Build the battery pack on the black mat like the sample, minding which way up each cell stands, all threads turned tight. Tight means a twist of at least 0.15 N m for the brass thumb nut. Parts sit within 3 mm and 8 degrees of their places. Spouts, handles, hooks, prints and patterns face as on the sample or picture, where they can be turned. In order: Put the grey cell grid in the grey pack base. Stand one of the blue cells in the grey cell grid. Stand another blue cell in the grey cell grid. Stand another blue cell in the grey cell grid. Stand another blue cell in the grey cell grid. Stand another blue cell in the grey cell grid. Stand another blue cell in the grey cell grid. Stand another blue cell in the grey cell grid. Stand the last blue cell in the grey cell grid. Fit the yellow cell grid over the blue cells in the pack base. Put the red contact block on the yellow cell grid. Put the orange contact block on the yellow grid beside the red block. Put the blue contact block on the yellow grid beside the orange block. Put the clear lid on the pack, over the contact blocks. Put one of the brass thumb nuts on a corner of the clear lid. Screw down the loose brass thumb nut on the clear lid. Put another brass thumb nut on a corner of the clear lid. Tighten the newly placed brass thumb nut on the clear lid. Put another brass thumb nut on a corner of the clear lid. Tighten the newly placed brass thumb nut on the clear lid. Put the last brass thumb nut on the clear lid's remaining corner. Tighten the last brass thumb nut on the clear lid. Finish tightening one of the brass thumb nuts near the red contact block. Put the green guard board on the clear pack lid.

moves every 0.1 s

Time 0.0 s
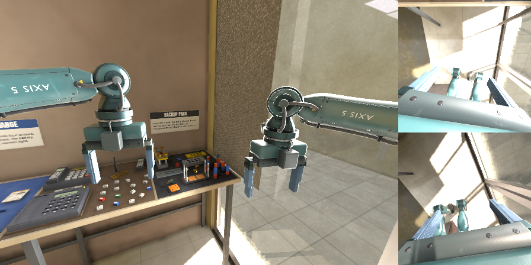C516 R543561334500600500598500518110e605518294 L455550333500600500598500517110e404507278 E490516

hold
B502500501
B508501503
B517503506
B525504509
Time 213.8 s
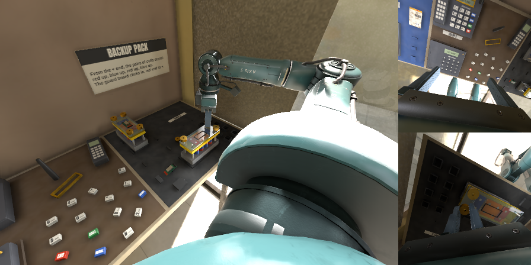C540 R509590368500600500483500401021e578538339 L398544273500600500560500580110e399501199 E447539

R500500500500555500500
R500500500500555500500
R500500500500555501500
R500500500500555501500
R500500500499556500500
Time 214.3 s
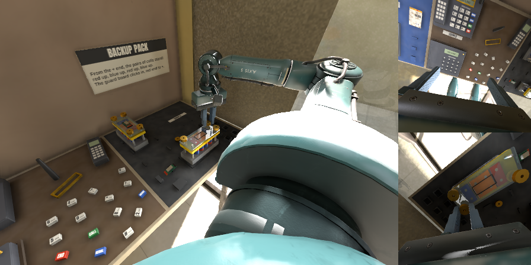C540 R509590368500600500406500466021e579537338 L398544273500600500560500580110e399501199 E447539

R500500500499556500500
R500500500500555501500
R500500500500555501500e500503501
R500500501500555501500
R500500501500555501500
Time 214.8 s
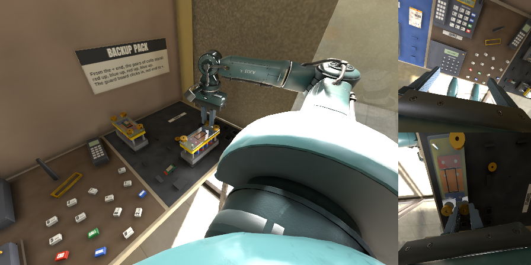C539 R508587367500600500424500565021e577536337 L396541273500600500561500579110e396499199 E447539

R500500500500556501500
R500500500500556500500
R500500500500551500510
R500500500500532501506
hold
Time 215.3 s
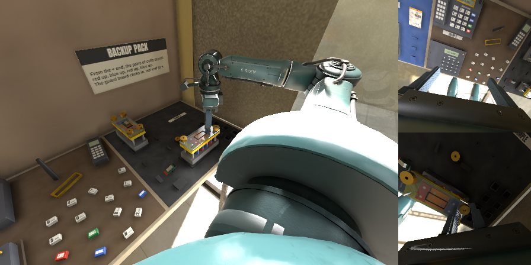C540 R509590368499600500495500600027e579538338 L398544273500600500560500580110e399501199 E447539

R500501500
R500501500500496499500
R500500500500477499500
R500500500500456500500
R500500500500446500500
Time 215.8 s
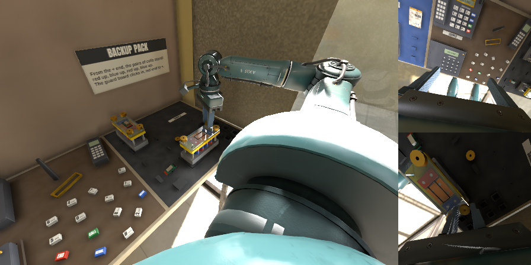C539 R508587367500600500453500588027e577535337 L396541273500600500561500579110e396499199 E447539

R500500500500445500500
R500500500500445500500
R500500500500444500500
R500500500501445500500
R499500500501445500500
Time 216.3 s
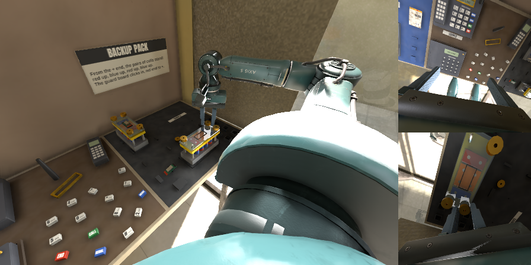C539 R508587367500600500400500502027e577535337 L396541273500600500561500579110e396499199 E447539

R500499500500445500500
R500500500500444500500
R500500500500445500500
R500500500500445500500
R500500500500445500500
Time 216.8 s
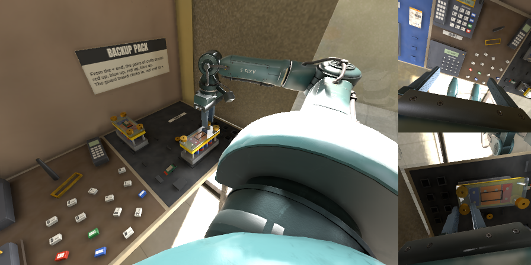C540 R509590368500600500441499419027e578538339 L398544273500600500560500580110e399501199 E447539

R500500500501445500500
R500500500501445500500
R500500500500445500500
R500500500500444500500
R500500500500444500500
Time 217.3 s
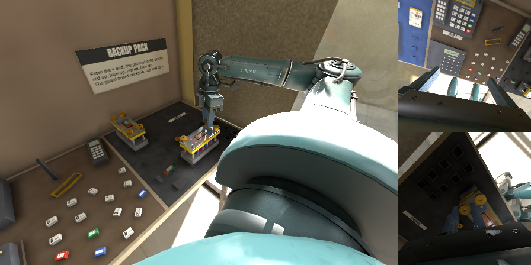C539 R508587367500600500541500409027e577535337 L396541273500600500561500579110e396499199 E447539

R500500500501445500500
R500500500501445500500
R500500500500445499500
R500500500500445499500
R500500500500445500500
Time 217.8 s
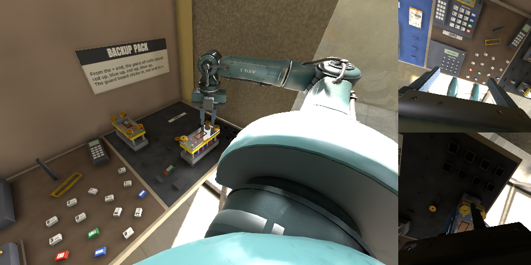C539 R508587367500600500600500501027e577535337 L396541273500600500561500579110e396499199 E447539

R500500500500444500500e501503501
R500500500500445500500
R500500500500449500485
R501501500500468500500
R500500500500489500500
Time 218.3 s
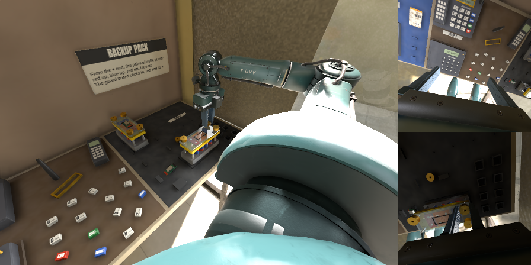C540 R509590368500600500568500574022e578538339 L398544273500600500560500580110e399501199 E447539

hold
hold
hold
R500500500500524500500
R500500500500547500500
R500500500500555500500
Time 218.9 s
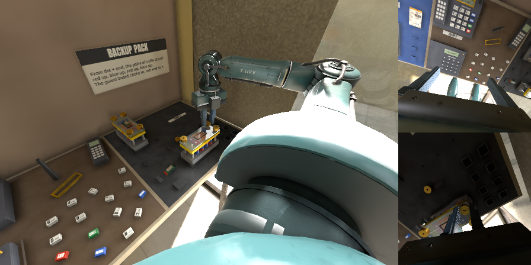C540 R509590368500600500593500537022e578538339 L398544273500600500560500580110e399501199 E447539

R500500500500555500500
R500500500500555500500
R500500500500555500500
R500500500500555500500
R500500500500556500500
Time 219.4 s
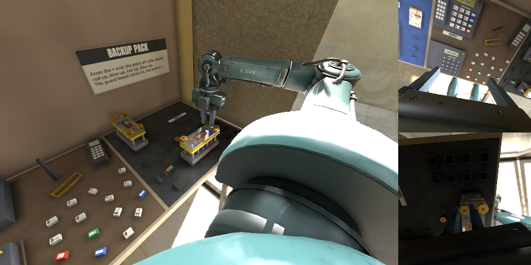C540 R509590368500600500578500437022e578538339 L398544273500600500560500580110e399501199 E447539

R500500500500556501500
R500500500500555501500
R500500500500555500500
R500500500500555500500
R500500500500555500500
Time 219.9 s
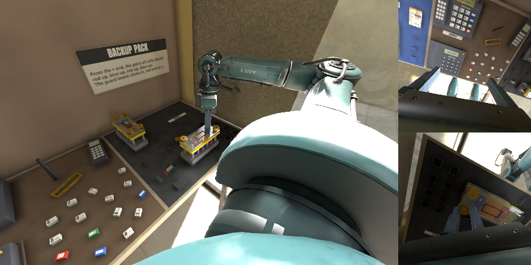C540 R509590368500600500483500401022e578537338 L398544273500600500560500580110e399501199 E447539

R500500500500555500500
R500500500500556501500
R500500500500556501500e501502500
R500500500499555501500
R500500500499555501500
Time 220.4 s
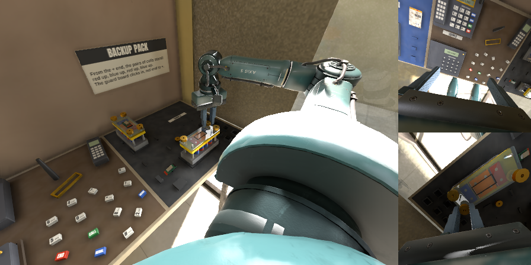C539 R508587367500600500410500457022e577535337 L396541273500600500561500579110e396499199 E447539

R500500500499555500500
R500500500500555500500
R500500500500556500500
R500500500500500500500
hold
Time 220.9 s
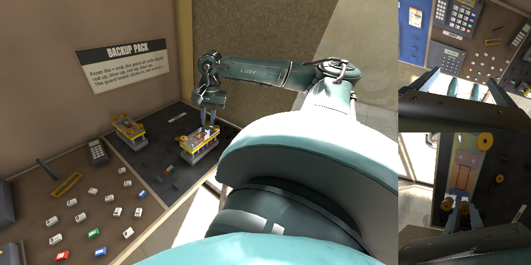C540 R509590368500600500402500519022e578538339 L398544273500600500560500580110e399501199 E447539

hold
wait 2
R500500500500501500500
R500500500500508500500
R500500500500514500500
R500500500500510500500
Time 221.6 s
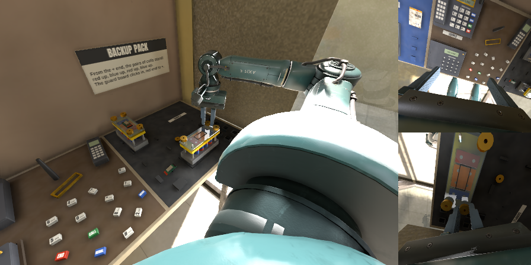C540 R509590368500600500404500528021e578538339 L398544273500600500560500580110e399501199 E447539

R500500500500504500500
hold
hold
R500500500500507500500
R500500500500513500500
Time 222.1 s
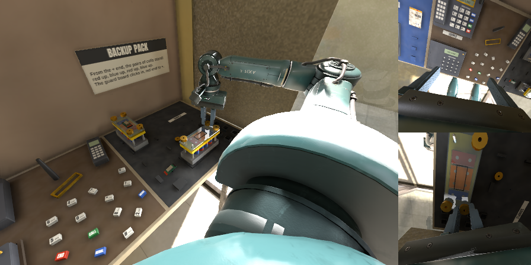C540 R509590368500600500406500535021e578538339 L398544273500600500560500580110e399501199 E447539

R500500500500510500500
hold
hold
R500500500500508500500
R500500500500514500500
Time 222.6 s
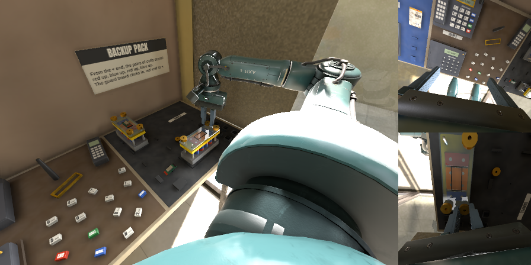C540 R509590368500600500411500546021e578538339 L398544273500600500560500580110e399501199 E447539

R500500500500510500500
hold
hold
R500500500500511500500
R500500500500519500500
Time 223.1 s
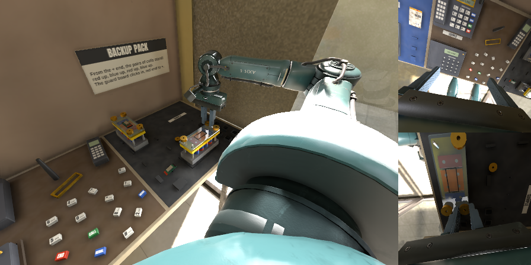C540 R509590368500600500419500559021e578538339 L398544273500600500560500580110e399501199 E447539

R500500500500513500500
R500500500500505500500
hold
hold
R500500500500500500510
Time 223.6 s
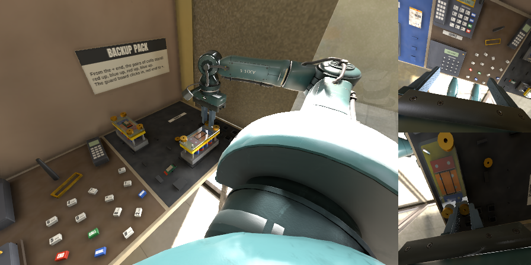C540 R509590368500600500427500568021e578538339 L398544273500600500560500580110e399501199 E447539

R500500500500500500506
hold
hold
R500496500
R500488500
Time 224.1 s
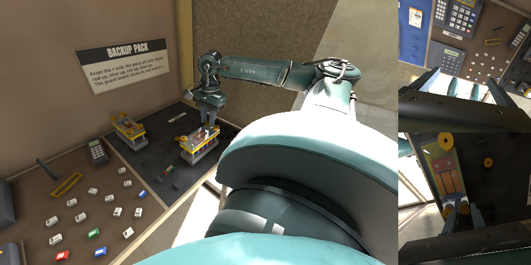C540 R509589368500600500427500568027e578538339 L398544273500600500560500580110e399501199 E447539

R498485500500495500500
R496488500500486500500
R493493500500475500500
R490497499500464500500
R488499499500458500511
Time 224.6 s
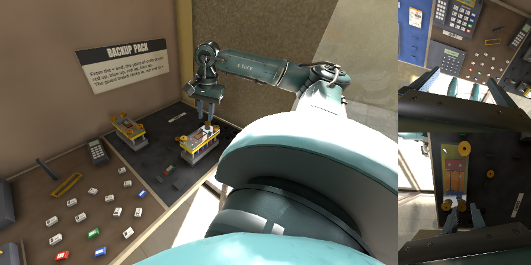C540 R506584368500600500407500537027e575541341 L398544273500600500560500580110e399501199 E447539

R487500500500456500500
R487500500500456500500
R487500500500456500500
R488500500500456500500
R488500500500456500500
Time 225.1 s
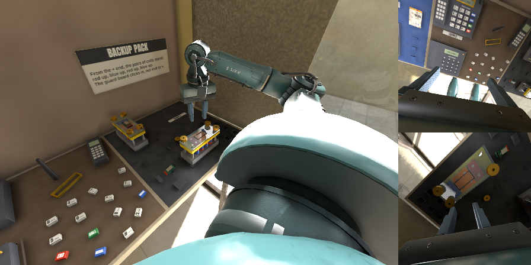C540 R499584368500600500411500455038e568549345 L398544273500600500560500580110e399501199 E447539

R487500499500456500500
R487500500501456500500e489505505
R488501500501456500500e490505504
R488500500500456500500e489507504
R487501499499456500500
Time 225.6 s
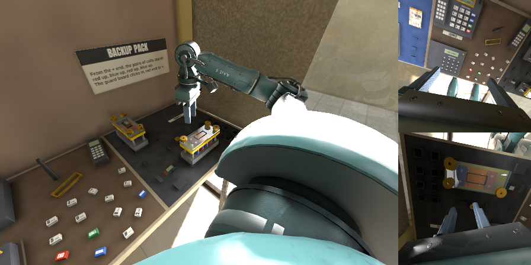C540 R492584368500600500475500403038e561553348 L398544273500600500560500580110e399501199 E447539

R487500500500457500500e490501504
R488500500501456500500e490498504
R488499500500456500500e488501504
R488505500500456500500e491499503
R487515500500456500500e493500502
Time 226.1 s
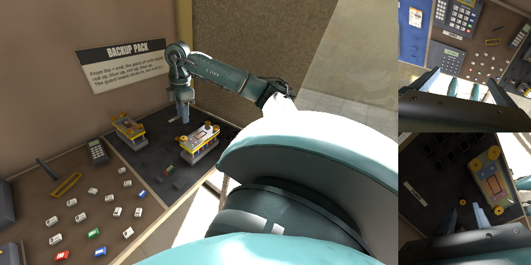C540 R485585368500600500555500417038e554553350 L398544273500600500560500580110e399501199 E447539

R487527500500456500500
R488541500500457500500
R490541500500463500500
R493529500500474500500
R496515499500485500500
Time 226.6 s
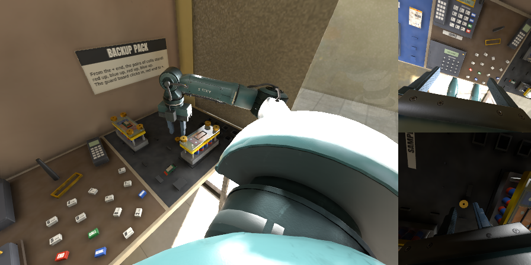C539 R478599367500600500595499469038e550555349 L396542273500600500561500579110e396499199 E447539

R498506500
hold
hold
hold
hold
R500506499500500501500
